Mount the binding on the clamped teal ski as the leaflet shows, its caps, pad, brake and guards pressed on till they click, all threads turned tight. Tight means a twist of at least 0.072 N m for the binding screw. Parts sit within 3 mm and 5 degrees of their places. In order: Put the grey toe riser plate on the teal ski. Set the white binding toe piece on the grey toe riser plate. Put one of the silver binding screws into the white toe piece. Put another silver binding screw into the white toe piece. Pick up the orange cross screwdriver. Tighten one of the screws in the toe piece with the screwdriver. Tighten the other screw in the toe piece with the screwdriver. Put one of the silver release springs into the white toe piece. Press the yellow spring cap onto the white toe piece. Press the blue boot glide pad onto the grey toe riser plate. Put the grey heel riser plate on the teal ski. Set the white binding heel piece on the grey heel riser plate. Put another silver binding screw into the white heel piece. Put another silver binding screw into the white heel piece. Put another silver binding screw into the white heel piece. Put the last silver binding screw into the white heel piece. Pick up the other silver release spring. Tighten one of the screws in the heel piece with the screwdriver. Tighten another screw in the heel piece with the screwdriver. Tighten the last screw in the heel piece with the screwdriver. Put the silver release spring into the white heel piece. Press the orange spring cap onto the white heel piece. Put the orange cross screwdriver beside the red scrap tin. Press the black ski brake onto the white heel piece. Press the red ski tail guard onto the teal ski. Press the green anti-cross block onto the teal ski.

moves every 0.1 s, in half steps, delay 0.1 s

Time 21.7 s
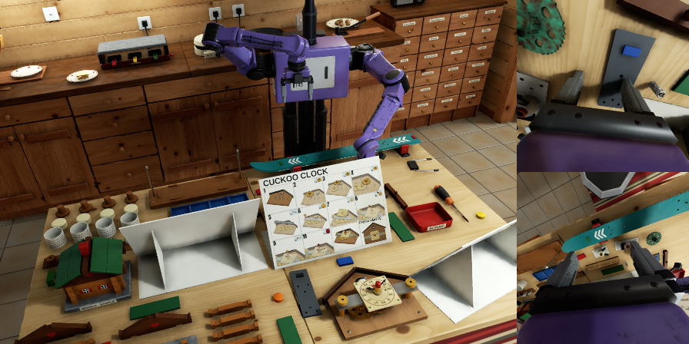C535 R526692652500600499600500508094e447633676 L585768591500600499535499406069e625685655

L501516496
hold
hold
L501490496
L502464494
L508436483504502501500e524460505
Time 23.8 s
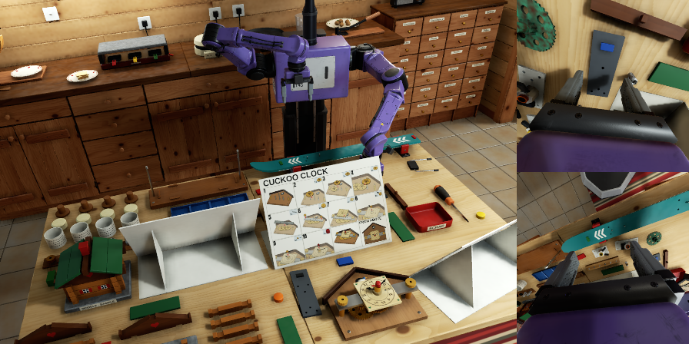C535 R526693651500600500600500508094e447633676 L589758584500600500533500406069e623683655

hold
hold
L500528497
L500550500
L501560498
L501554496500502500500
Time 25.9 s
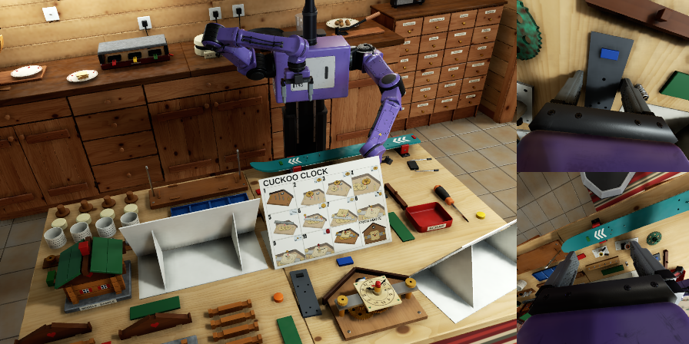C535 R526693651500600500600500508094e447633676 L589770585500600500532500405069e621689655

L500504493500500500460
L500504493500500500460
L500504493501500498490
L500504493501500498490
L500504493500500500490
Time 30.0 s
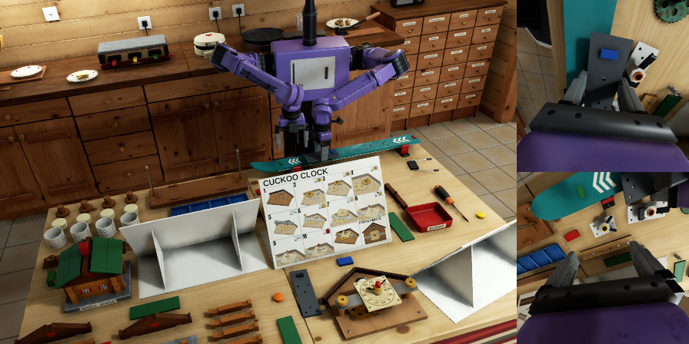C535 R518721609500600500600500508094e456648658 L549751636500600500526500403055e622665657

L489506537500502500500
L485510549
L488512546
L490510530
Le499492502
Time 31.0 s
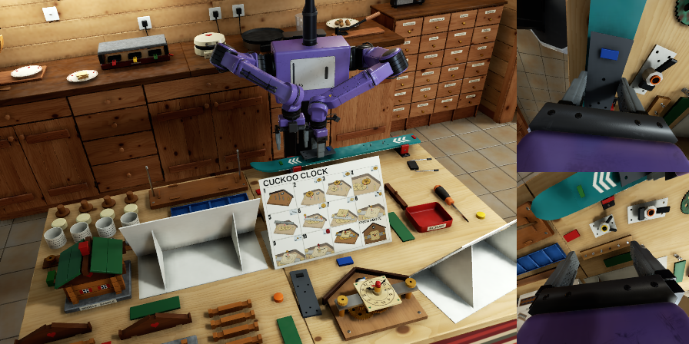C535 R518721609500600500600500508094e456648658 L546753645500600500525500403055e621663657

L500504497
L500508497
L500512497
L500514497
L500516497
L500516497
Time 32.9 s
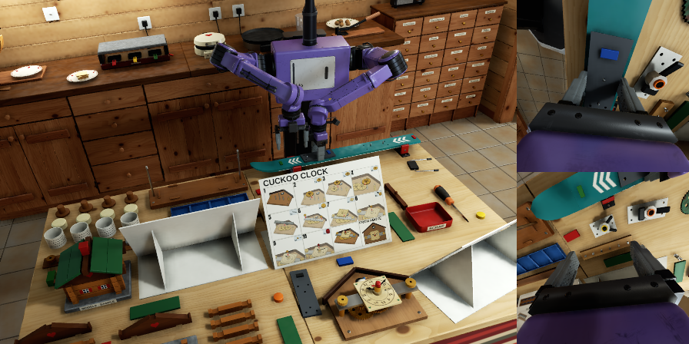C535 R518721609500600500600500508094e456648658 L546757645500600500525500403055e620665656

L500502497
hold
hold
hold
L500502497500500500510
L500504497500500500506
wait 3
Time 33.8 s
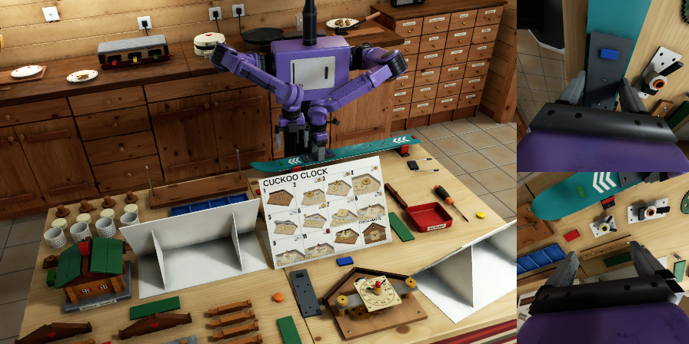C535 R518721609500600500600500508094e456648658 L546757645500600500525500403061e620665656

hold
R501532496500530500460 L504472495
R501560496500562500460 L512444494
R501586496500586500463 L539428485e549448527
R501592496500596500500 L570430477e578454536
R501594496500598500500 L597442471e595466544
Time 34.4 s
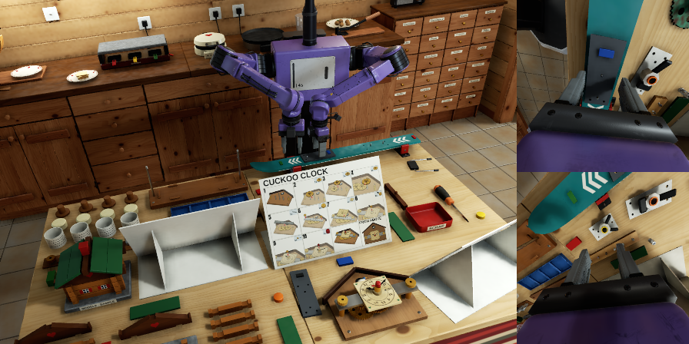C535 R517728609500600500598500481049e456651657 L549750644500600500525500403061e623661658

R504594495500600500500 L609454469e600472550
R502594497500600500500 L602466472e593484550
R501594496500598500500 L587474475
R499592494500594500500 L556486482
R501584496500584500500
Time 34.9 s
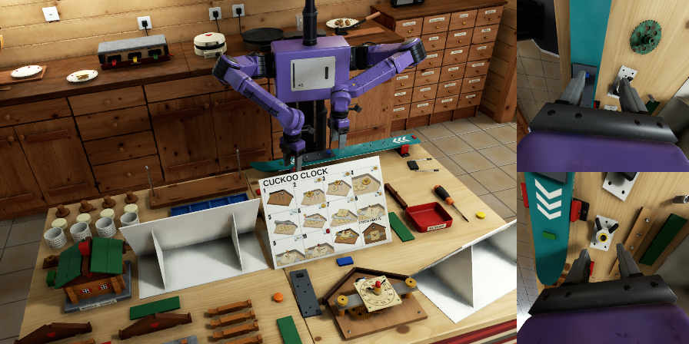C535 R518748609500600500562500422049e458659652 L568740639500600500525500403061e642657667

R501560496500558500500 L509500494
hold
R500514497
hold
hold
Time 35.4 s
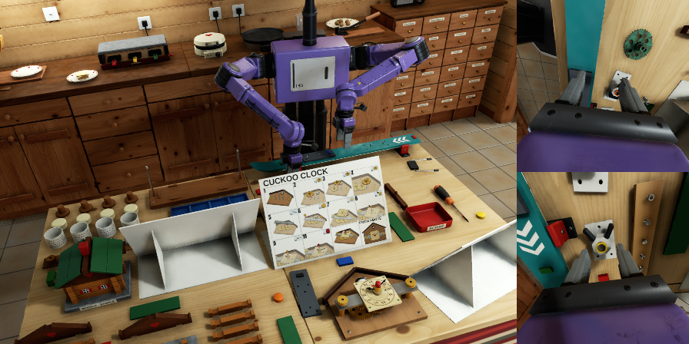C535 R518758608500600500528500404049e459665650 L572738638500600500525500403061e644657668

hold
R500520497500500500500
R500536497
R501544498
R501542498
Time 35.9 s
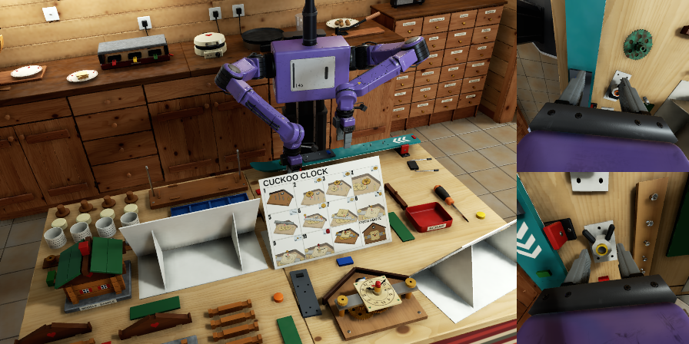C535 R518762609500600500528500404049e459666649 L572738638500600500525500403061e644657668

R502534497
R500528497
hold
hold
R501506496
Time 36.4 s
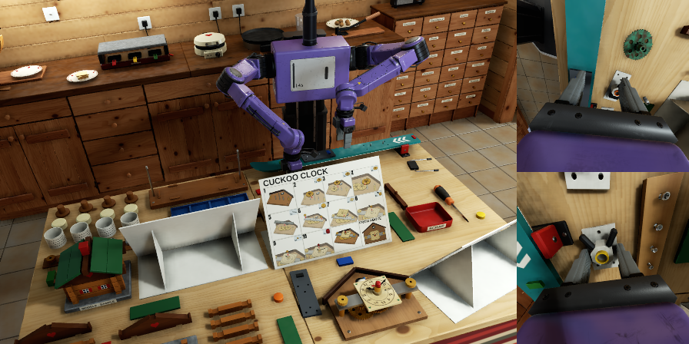C535 R518767609500600500528500404049e461670648 L572738638500600500525500403061e644657668

hold
hold
hold
R502502497500500500460
R502502497500500500460
R501502496500500500465
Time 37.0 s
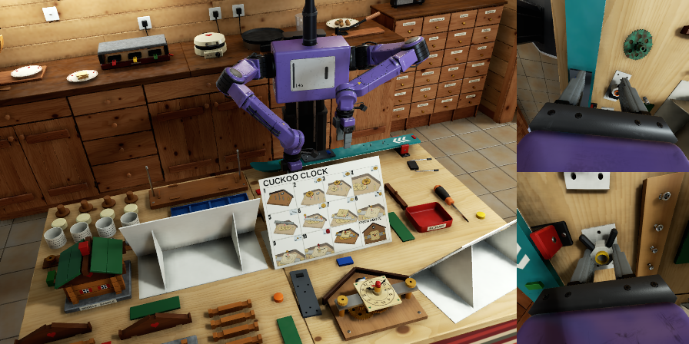C535 R518767609500600500528500404035e461670648 L572738638500600500525500403061e644657668

hold
R500504497
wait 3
R501472496 L515502471
R501438498 L531502443
R512410511 L548502416
R523406530 L557502405e518514506
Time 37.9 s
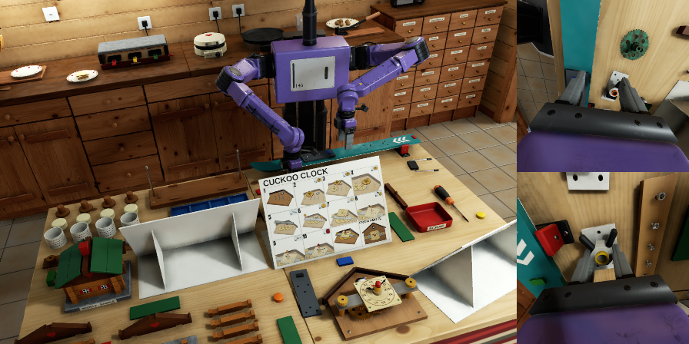C535 R518763609500600500528500404035e460668649 L574738635500600500525500403061e645658668

R539424557502502501500 L562502399e515516504
R554448578 L560502397e510518500
R563474593 L553502407
R567490601500502500500 L544502423
R568498602500504500500 L529504449
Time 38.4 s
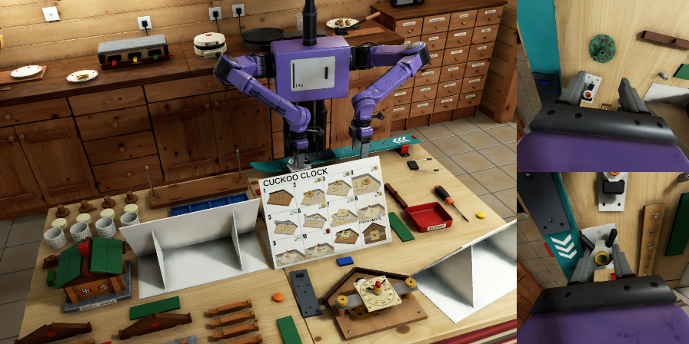C535 R526749621500600500527500404035e459658652 L586738616500600501525501403061e646662667

R567504601
R558512586
R547518568
R529518542
hold
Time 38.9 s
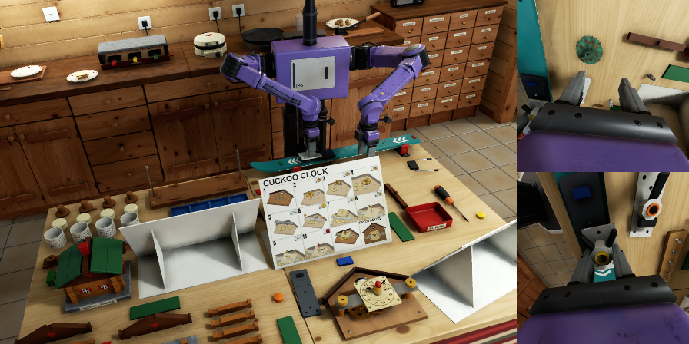C535 R539750642500600499526500403035e467656650 L589738610500600500525500403061e645664666

hold
hold
hold
hold
R501504498503502500500
R501506498
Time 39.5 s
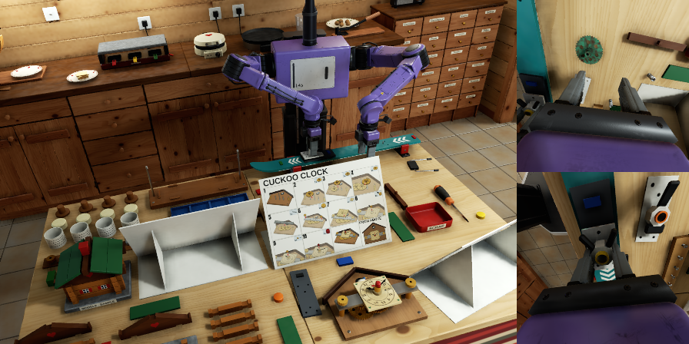C535 R540750643500600500526500403035e467657650 L589738610500600500525500403061e645664666

R500510497
R500514497
R500516497
R501514498
R501510498
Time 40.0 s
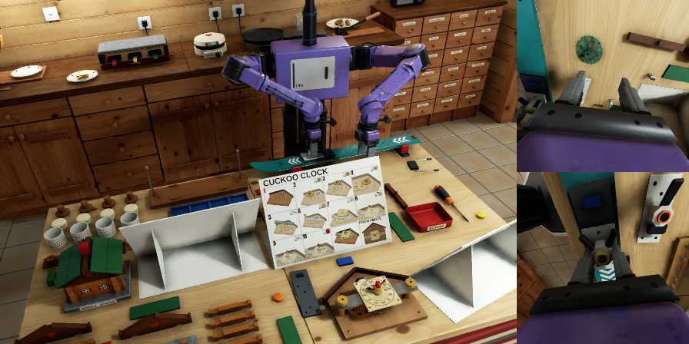C535 R540752643500600501525501403035e467658649 L589738610500600500525500403061e645664666

hold
hold
R501502496
hold
L501502496
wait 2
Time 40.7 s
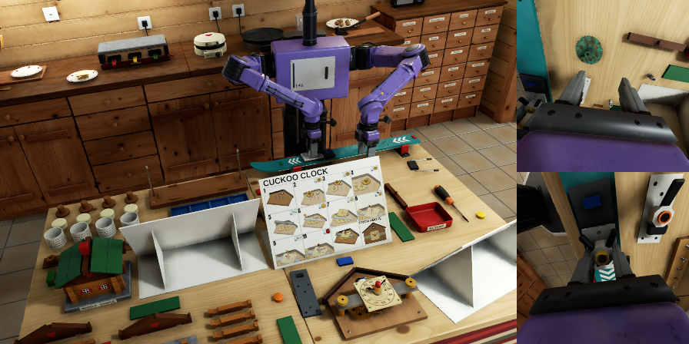C535 R540752643500600501525501403035e467658649 L589738610500600500525500403061e645664666

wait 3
R500504497500500500510
R500504497500500500506
hold
R501502498
hold
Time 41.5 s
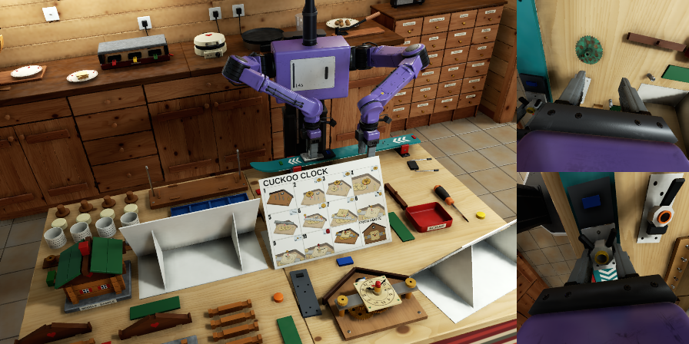C535 R540752643500600501525501403041e467658649 L589738610500600500525500403061e645664666

hold
hold
R501472496
R498442493500504500500
R483420472500522500500
R466420449500542500500
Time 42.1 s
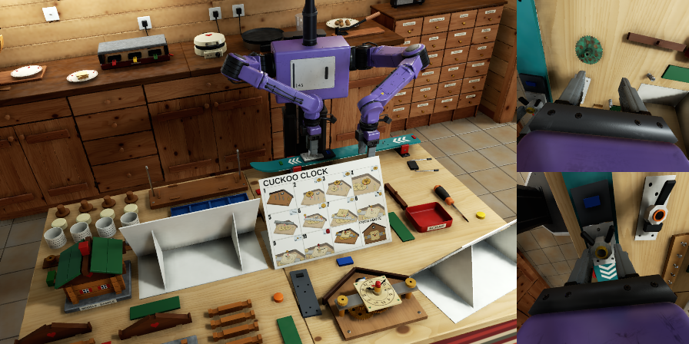C535 R540747643500600501524501403041e466656650 L589738609500600500525500403061e645664666

R446440422500560500500
R432464404500570500500
R424486395500574500500
R422496391500576500500
R422502391500576503500
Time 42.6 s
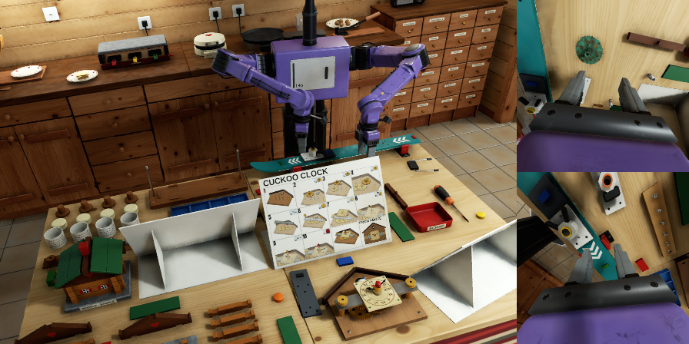C535 R528736626501600500480501402041e457653655 L589738610500600500525500403061e645664666

R422504391500576503500
R423504389499576502500
R420504390499576502500
R420506390499576502500
R422508391499576502500
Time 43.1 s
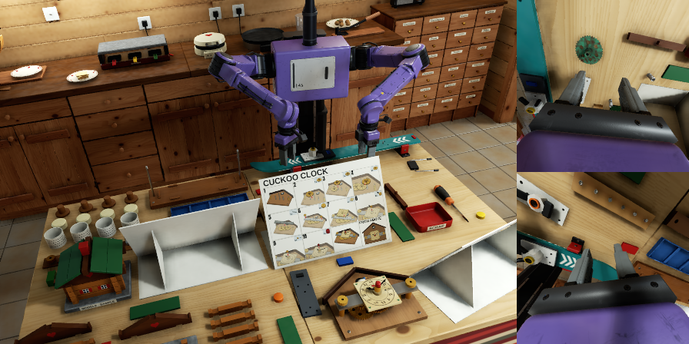C535 R511736604501600500431501427041e453656655 L589738610500600500525500403061e645664666

R425526393499576502500
R432546401499576502500
R446578422499572502500
R465602446499564502500
R481608468499544502500
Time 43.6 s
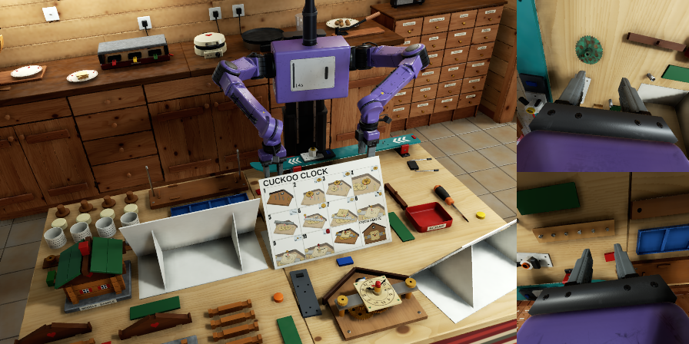C535 R497744585500600500404500473041e457664651 L589738610500600500525500403061e645664666

R492596484
R499566492
hold
hold
hold
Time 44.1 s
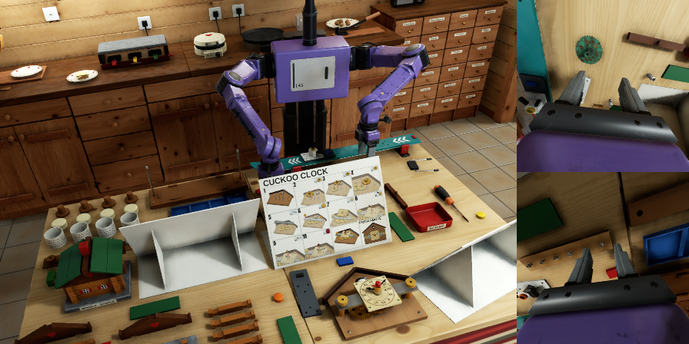C535 R496759583500600500401500487041e460673648 L589738610500600500525500403061e645664666

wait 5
R499506494
hold
hold
hold
hold
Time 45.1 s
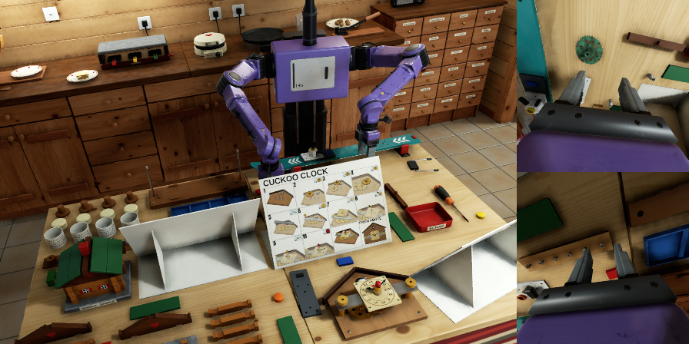C535 R496759583500600500401500487041e460673648 L589738610500600500525500403061e645664666

R501502496500500500477
hold
hold
hold
R501514496
R501530496
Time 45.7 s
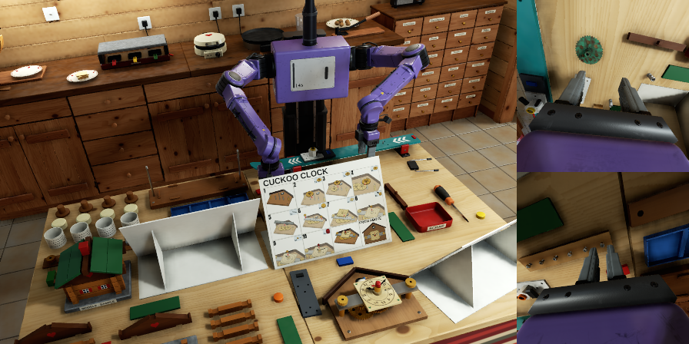C535 R496759583500600499401500487018e460673648 L589738610500600500525500403061e645664666

R504542495503500500500
R502542494
R502532494
hold
hold
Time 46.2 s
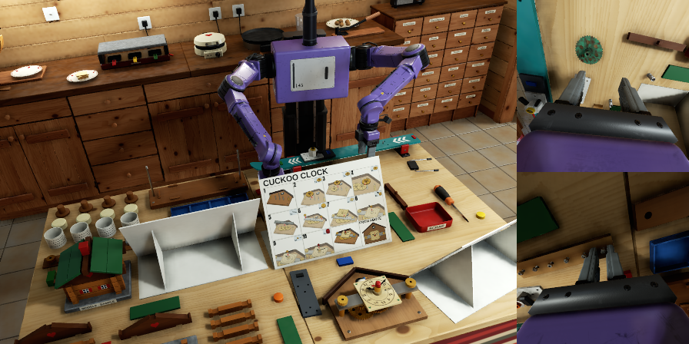C535 R496765583500600501401500487018e461677647 L589738610500600500525500403061e645664666

hold
hold
R499506494500500500482
hold
hold
hold
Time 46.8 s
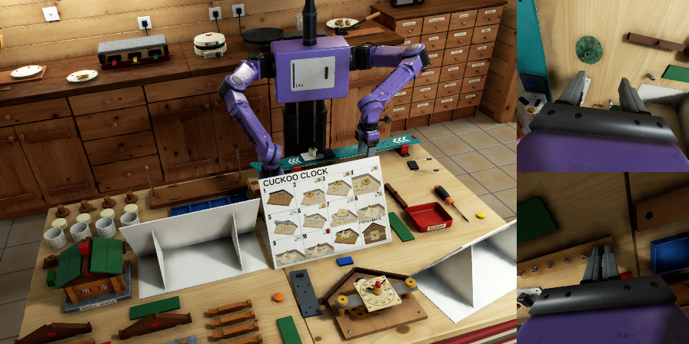C535 R496766583500600500401500487008e461677647 L589738610500600500525500403061e645664666

R499504494
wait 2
R499470494
R501436498500498500500
R512410514500480500500
R528406536500456500500
R546426562500432500500
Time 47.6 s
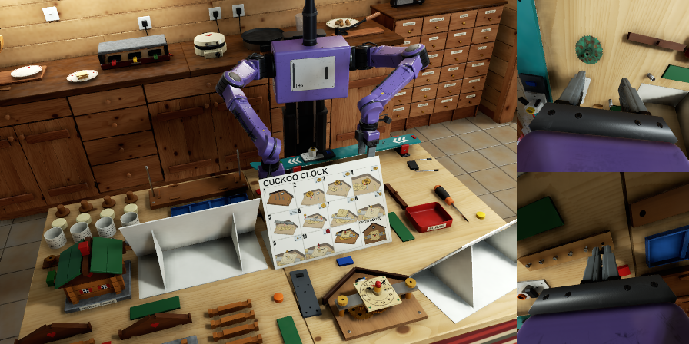C535 R497757583500600500401500484008e459672648 L589738609500600500525500403061e645664666

R560452583502418501500
R568476596502410501500
R573490603503408500500
R573498605503406500500
R575502607503406500500
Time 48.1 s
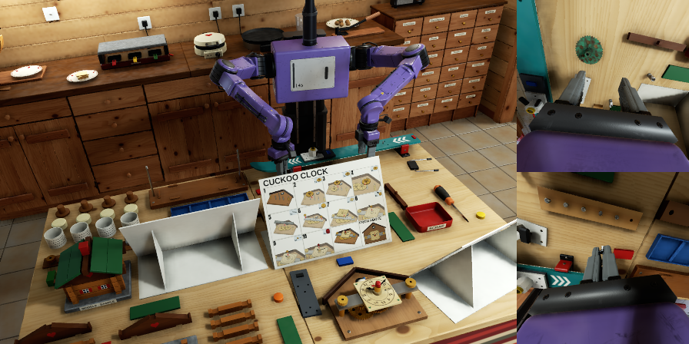C535 R510746602500600500429500430008e454661653 L589738610500600500525500403061e645664666

R573502605501406498500
R573504605501406498500e507466510
R573504605501406498500e514470505
R573506603500408500500e524470501
R564510591500420500500e525480497
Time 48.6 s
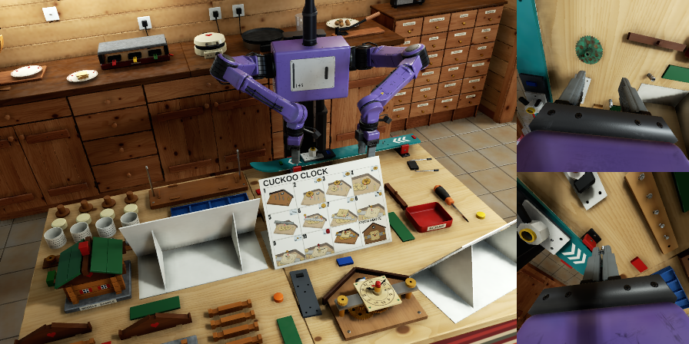C535 R523746623500600500482500402008e456657654 L589738610500600500525500403061e645664666

R551514571500434500500
R532514544503458500500
hold
R505506506
hold
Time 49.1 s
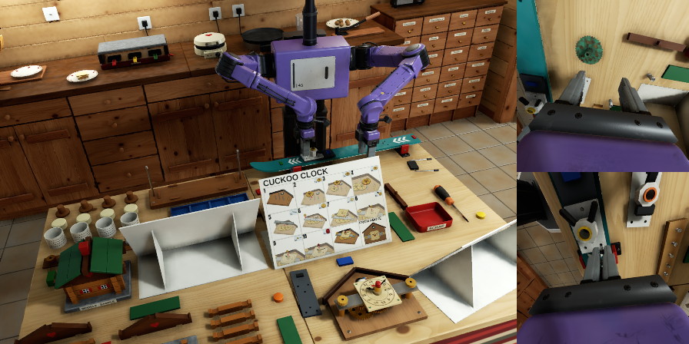C535 R533748637500600500524500403008e461656652 L590738610500600500525500403061e645663666

hold
hold
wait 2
R501504496501500498500
R501504496504500495500
R501506496505500494500
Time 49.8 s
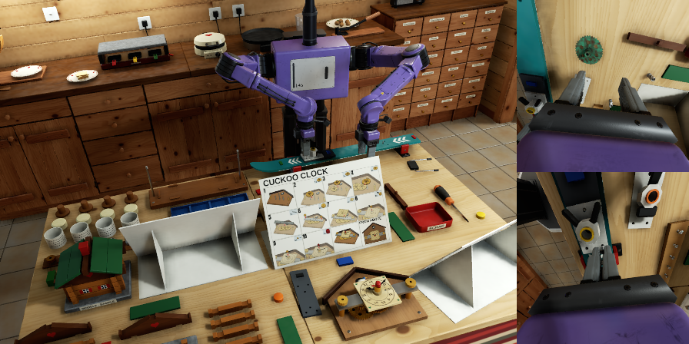C535 R533748637500600500525500403008e461656652 L589738610500600500525500403061e645663666

R502506497506500492500
R502506497505500494500
R502506497505500494500
R501506496505500494500
R500506497505500494500
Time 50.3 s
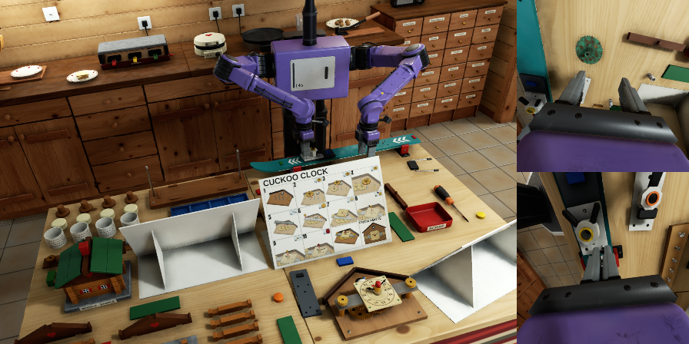C535 R533749637505600504525502403008e458658652 L589738610500600500525500403061e645663666

R500508497504500495500
R500510497502500497500
R500514497
R501514496
R500502497
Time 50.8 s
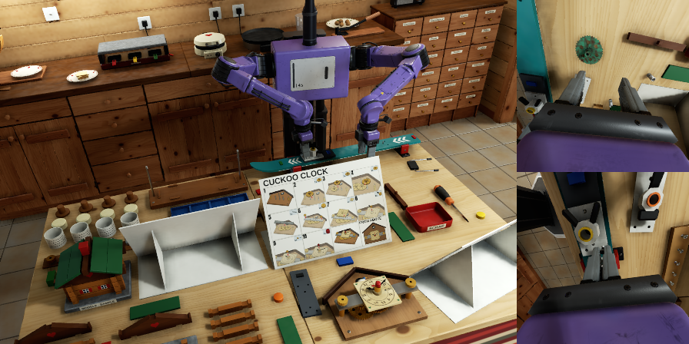C535 R533750637508599506525504403008e456660653 L589738610500600500525500403061e645663666

hold
hold
R502502497
hold
hold
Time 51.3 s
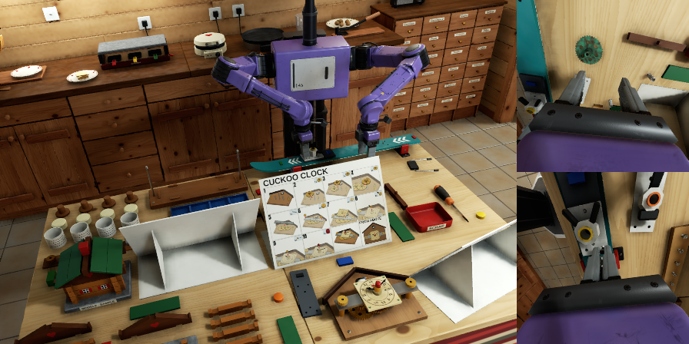C535 R533750637508599506525504403008e456660653 L589738610500600500525500403061e645664666

hold
R501506496
hold
R502506497
hold
R501506498
R500506500
R498506499
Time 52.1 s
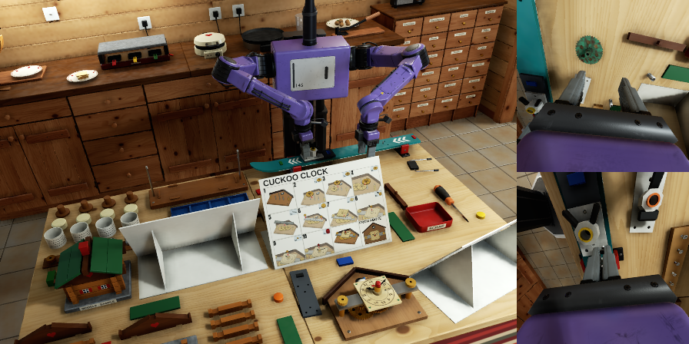C535 R533750637508599506525503403008e457660652 L589738610500600500525500403061e645663666

hold
R497506498
R496506495
R499506494
R502506494
hold
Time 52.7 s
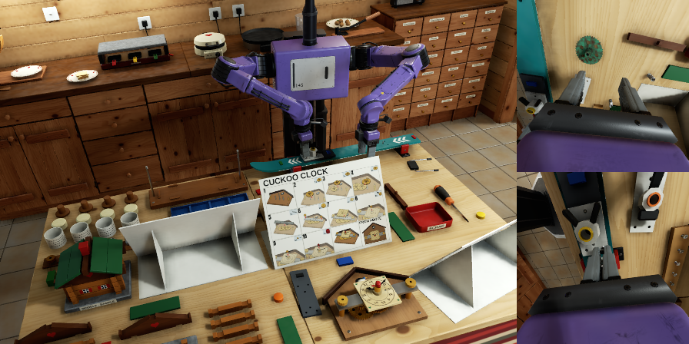C535 R533750637509599506525504403008e456660653 L590738610500600500525500403061e645663666

R504506495
R504506498
R503506500
R501506498
R500506497
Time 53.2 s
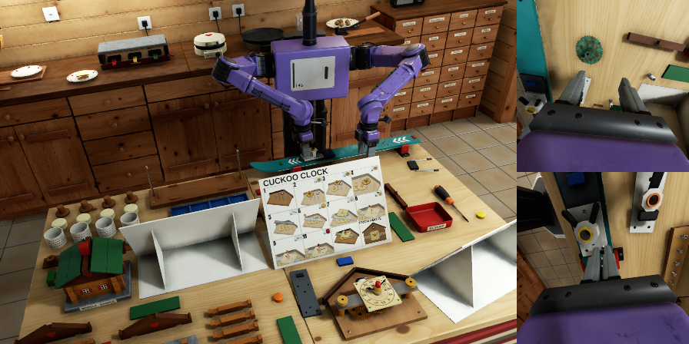C535 R533750637508599506525503403008e457660652 L589738610500600500525500403061e645663666

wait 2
R498502496
R500498497
hold
R500498497
hold
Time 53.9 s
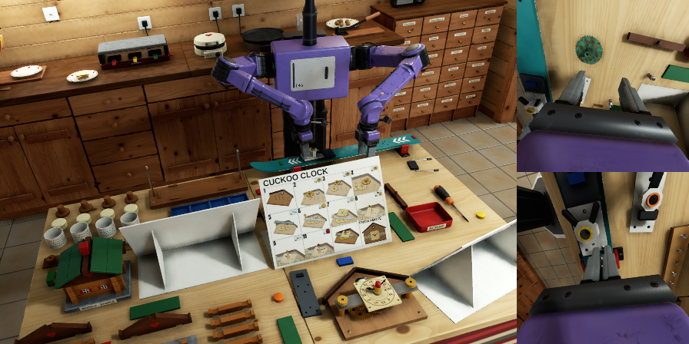C535 R533749637508599506525504403008e456659653 L589738610500600500525500403061e645664666

hold
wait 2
R501504498503500502500
R501506498505500504500
R501510498
R501512498
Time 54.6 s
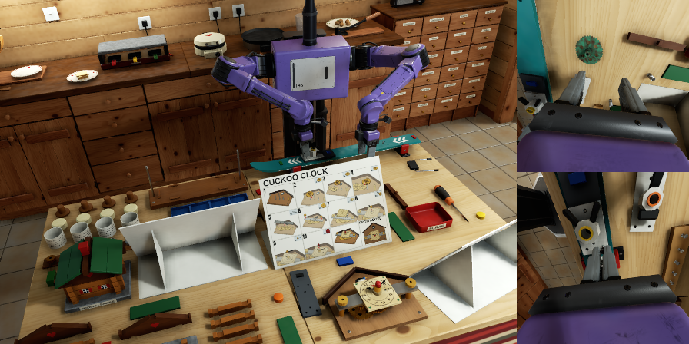C535 R533749637507599507525505403008e457659652 L589738610500600500525500403061e645663666

R501514498
R501516498
R500504497
hold
hold
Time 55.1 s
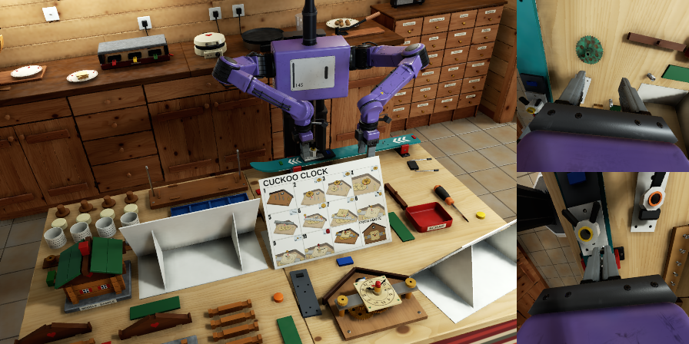C535 R533750637507599507525505403008e457660652 L589738610500600500525500403061e645663666

hold
hold
hold
R502502497
R502504497
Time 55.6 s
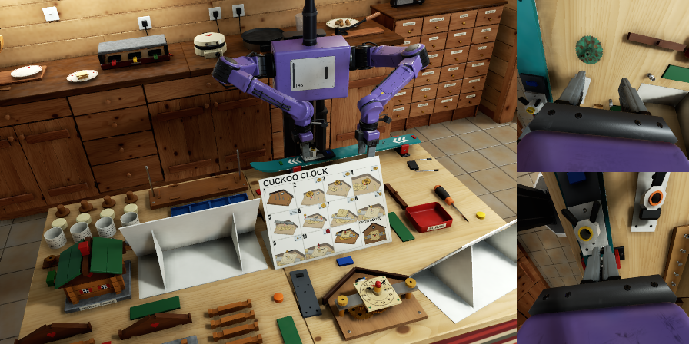C535 R533750637507599508525506403008e457660652 L589738610500600500525500403061e645663666

R504504495
R502506497
R504504498
R503504500
R502502501501500498500
R500502500
